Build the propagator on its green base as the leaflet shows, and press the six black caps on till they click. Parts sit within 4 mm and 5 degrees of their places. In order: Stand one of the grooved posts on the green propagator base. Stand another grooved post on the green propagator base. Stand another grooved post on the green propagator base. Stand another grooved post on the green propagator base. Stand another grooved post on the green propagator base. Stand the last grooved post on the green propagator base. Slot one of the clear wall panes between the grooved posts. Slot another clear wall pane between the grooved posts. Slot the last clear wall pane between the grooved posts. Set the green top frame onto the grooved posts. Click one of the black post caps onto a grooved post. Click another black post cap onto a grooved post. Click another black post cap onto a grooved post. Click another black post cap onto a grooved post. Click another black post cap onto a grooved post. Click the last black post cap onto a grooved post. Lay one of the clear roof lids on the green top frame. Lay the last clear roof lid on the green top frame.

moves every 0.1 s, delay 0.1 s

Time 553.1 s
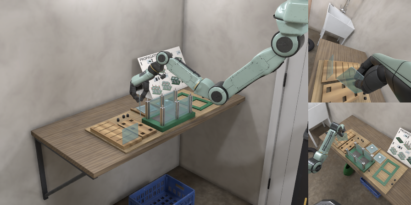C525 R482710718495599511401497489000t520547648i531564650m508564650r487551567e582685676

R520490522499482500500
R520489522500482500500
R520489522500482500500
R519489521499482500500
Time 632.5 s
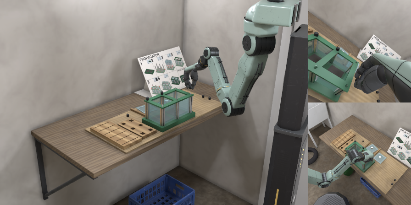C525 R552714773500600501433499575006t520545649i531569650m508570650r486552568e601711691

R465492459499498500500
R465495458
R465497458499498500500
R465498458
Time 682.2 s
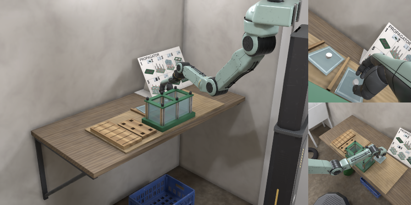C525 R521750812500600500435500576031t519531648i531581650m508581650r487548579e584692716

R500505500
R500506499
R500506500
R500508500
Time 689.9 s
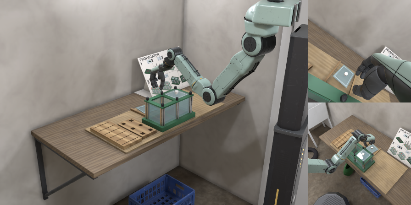C525 R502723786501600501435500576031t520531649i531581650m508582650r486549580e574695705

R472536515
R479537511501501502500
R487535507
R493532504
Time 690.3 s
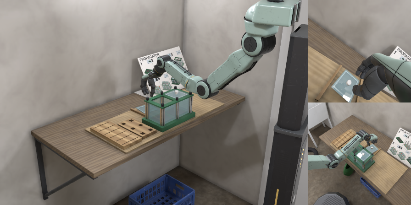C525 R491738792501600500435501576031t520531649i531581650m508582650r486549580e569691708

R496526502
R498521501500500501500
R500516501
R501510501
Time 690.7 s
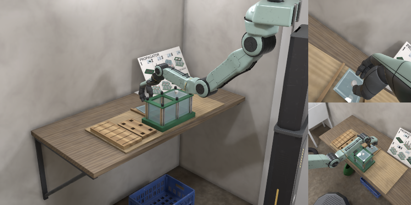C525 R489749793500600500435501576031t520531649i531581650m508582650r486549580e569690709

R501504500
hold
hold
R500503500
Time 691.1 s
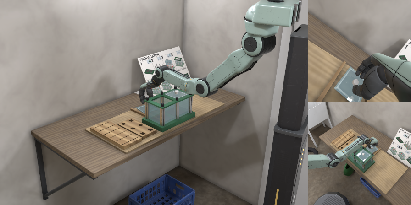C525 R489750793500600500435500576031t520531649i531581650m508582650r486549580e569690709

R501506500
R501506500500501500500
R500506500
R500508499
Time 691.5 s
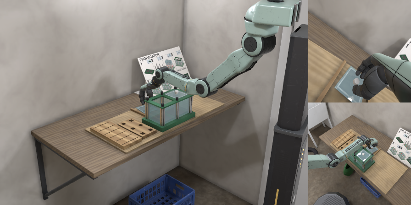C525 R490752793500600500436500577031t520531649i531581650m508582650r486549580e569690709

R500509499t500501500i499498500m500497500
R500507500t500505500i499495500m500494500
R500505500i500495500
R500502500t500504500i500495500m500494500
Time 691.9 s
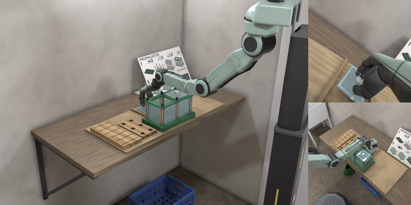C525 R489756793500600500436500577024t520534649i530577650m508577650r486549580e569690709

Rt500504500i500495500m500494499
Ri500495500m500494499
R500500500t500504500i500495500m500497500
Rt500499500i500495500m499500500
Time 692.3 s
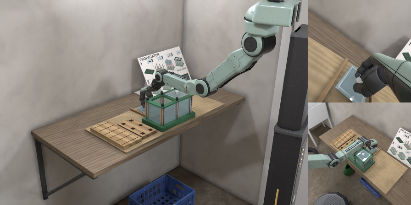C525 R489756793500600500436500577016t520537649i531572650m508572650r486549580e569690709

Rt500502499i500499499m500498499
Rt500507498i499498499m500496498r500500499
Rt501511497i499497498m500495498r500500496
hold
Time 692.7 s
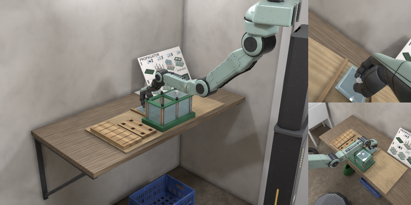C525 R489756793500600500436500577014t520537648i531570650m508571650r486549579e569690709

Ri499496499r500500496
R500499500r500500497
R500494500i499495499m500495498r500500497
R500487500t500510498r500501497
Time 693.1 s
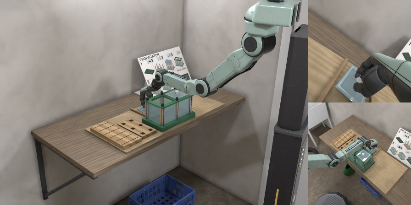C525 R489756793500600500436500577013t520538648i530570650m508571650r487549574e569690709

R500476499500499500500r500501497
R501467498500498500500r500501497
R502458497500498500500t501511497m499494498r500501497
R503452495500497500500t501512497i499494498
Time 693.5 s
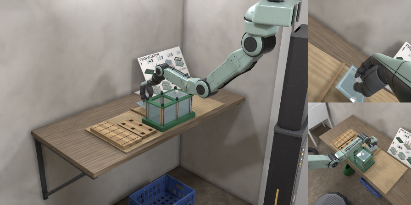C525 R490742793500600501435499576013t520538649i530570650m508571650r486550569e570691708

R505449491500497500500m499493497r500501498
R507449486499497500500r500501499
R510451479499496499500
R514455473499496499500
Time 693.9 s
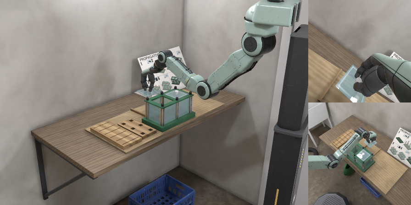C525 R493720786499600501431499572013t520539649i530570650m508571650r486551567e571693706

R517464465499497499500
R520472459499497499500
R522482455499496499500
R523490453499496499500
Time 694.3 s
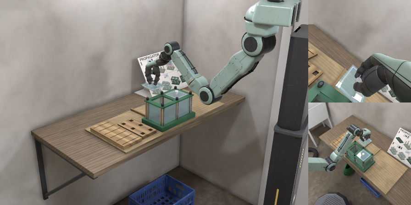C525 R502707769499600502427498569013t520539649i530570650m508571650r486551567e575699699

R523499455498497499500
R521505458498497499500
R516512467499497499500
R512519477499498499500
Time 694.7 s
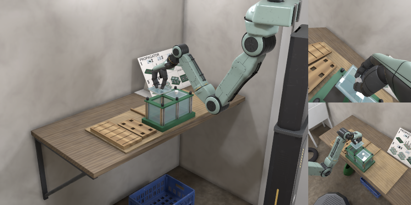C525 R511709752499600502425498566013t520539649i530570650m508571650r486551567e583707688

R506522488
R502521495499499499500
R500515499499499500500
R500509500
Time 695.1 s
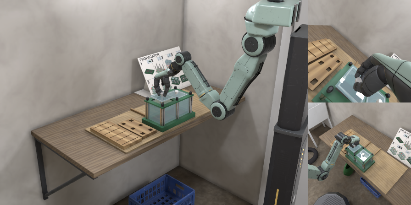C525 R512717748500600500424500564013t520539649i530570650m508571650r486551567e588710683

R500504500
hold
hold
R500500500
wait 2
R501501501500498500500
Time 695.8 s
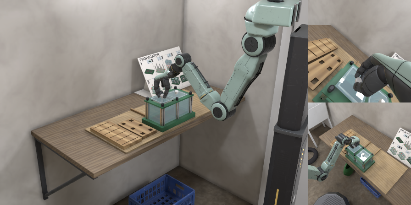C525 R512718748500600500424500564013t520539649i530570650m508571650r486551567e588711683

R501502503499496500500t500512497m500494498
R500503502499496500500
R500504501
R500506500500500500500
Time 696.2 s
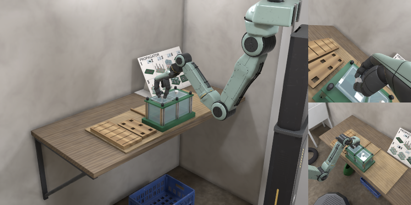C525 R512720749500600499421500561013t520539649i530570650m508571650r486551567e589710683

R500506500
R500504499
hold
R500502500
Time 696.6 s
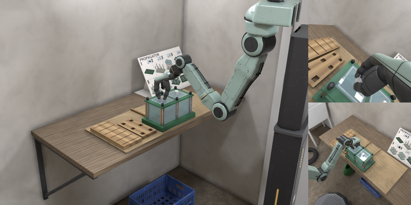C525 R512721749500600499421500561013t520539649i530570650m508571650r486551567e589711683

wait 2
R500501500t500509497i500496498m500496498
Rt500503499i500498499m500498499
Rt500499500i500501500m500501500
hold
Rt500499500i500501500m500501500
Ri500501500m500501500
Rt500497500i499503500m500503500
Rt500494500i499508500m500508500r500499503
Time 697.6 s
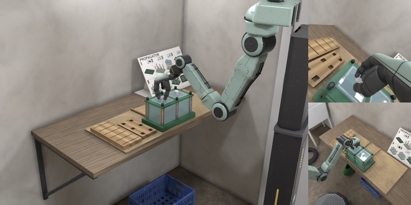C525 R512722749500600499421500561017t520536649i531572650m508573650r486551567e589711683

Rt500494500i500509500m500509500r500497507
Rt500497500m500505500r500497508
Rr500499507
R500498500r500500505
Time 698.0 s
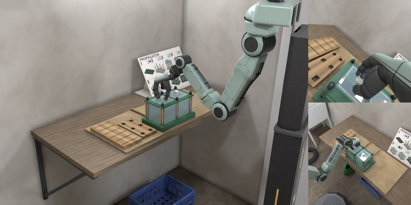C525 R512722749500600499421500561031t519531649i530581650m508581650r487548575e589711683

R500494500t500497500i500504500m500504500
R500489500t500493500i500507500m500507500r500500502
R500482500t500490500i500509500m500510500
R501475499t500489500i500510500m500510500
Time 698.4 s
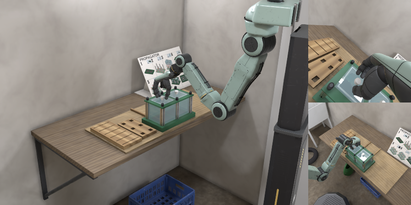C525 R513718749500600499421500561042t519526649i530587650m508587650r486548579e588710684

R503469497m500507500
R505467495
R507470492
R510475490
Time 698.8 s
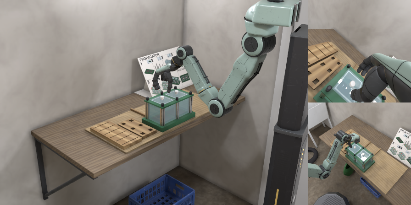C525 R514705747499600500421500561059t519517649i530595650m508595650r486548580e584707689

R510481490
R510487490
R508493492
R505496495
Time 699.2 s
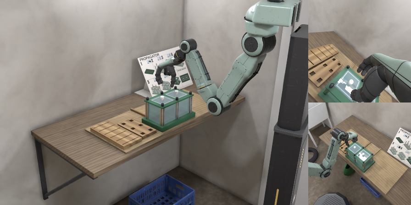C525 R519697743499600500421500561059t519517649i530595650m508595650r486548580e583707689

R502498497
R501499499
hold
hold
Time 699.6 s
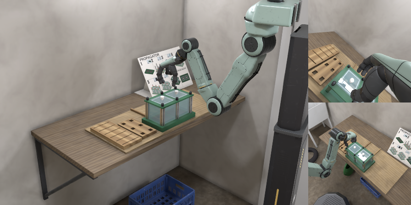C525 R520697742500600499421500561059t519517649i530595650m508595650r486548580e583707689

hold
hold
hold
hold
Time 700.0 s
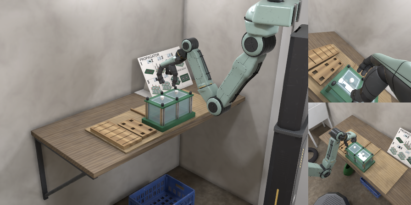C525 R520697742500600499421500561059t519517649i530595650m508595650r486548580e583707689

hold
hold
hold
hold
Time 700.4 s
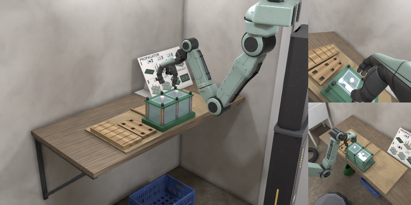C525 R520697742500600499421500561059t519517649i530595650m508595650r486548580e583707689

done
